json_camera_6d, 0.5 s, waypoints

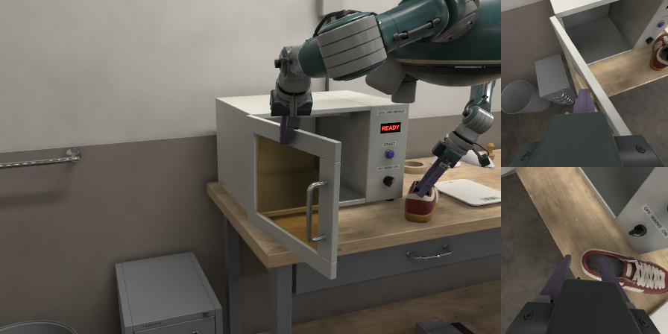R 467 60 1305, -48 78 39, 28 -29 91, 52. L 77 -63 1063, -4 56 83, 100 -2 7, 0. Camera 1400, -1 -96 -27
{"right": {"position": [0.467, 0.060, 1.305], "rotation": [-0.829, -0.552, 0.085, 0.285, -0.286, 0.915], "gripper": 0.052}, "left": {"position": [0.077, -0.063, 1.063], "rotation": [-0.057, -0.826, 0.560, 0.998, -0.025, 0.065], "gripper": 0.000}}

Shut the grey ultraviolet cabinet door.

{"right": {"position": [0.464, 0.018, 1.280], "rotation": [-0.747, -0.665, 0.025, 0.287, -0.288, 0.914], "gripper": 0.080}, "left": {"position": [0.148, -0.088, 1.141], "rotation": [-0.005, -0.858, 0.513, 1.000, -0.012, -0.010], "gripper": 0.000}}
